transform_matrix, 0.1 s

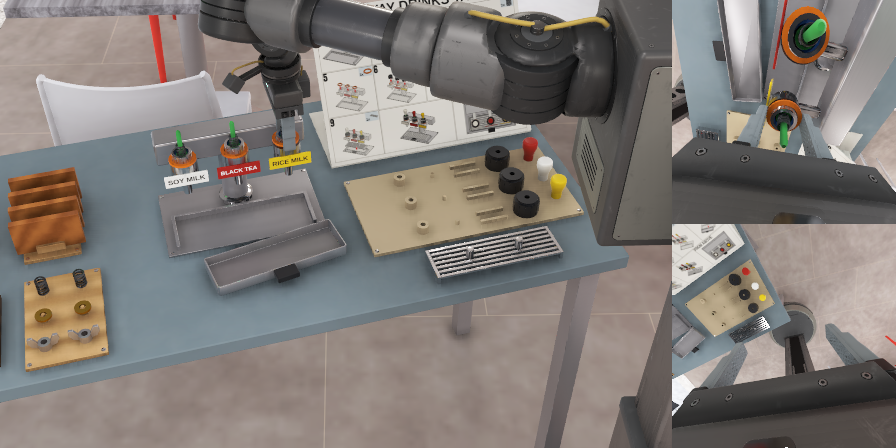R 457 -7 447, 0 0 -100, 0 -100 0, 110. L 443 582 180, 0 0 -100, 97 26 0, 46. Base. Camera -840 465 1131, 74 2 -67, 0 -100 -3
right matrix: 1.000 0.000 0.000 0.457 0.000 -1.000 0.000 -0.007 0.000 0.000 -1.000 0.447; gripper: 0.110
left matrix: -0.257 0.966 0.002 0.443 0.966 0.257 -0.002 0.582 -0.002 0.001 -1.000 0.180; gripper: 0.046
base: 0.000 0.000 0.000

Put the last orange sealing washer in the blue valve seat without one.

left matrix: -0.258 0.966 0.004 0.443 0.966 0.258 -0.001 0.582 -0.002 0.003 -1.000 0.177; gripper: 0.040
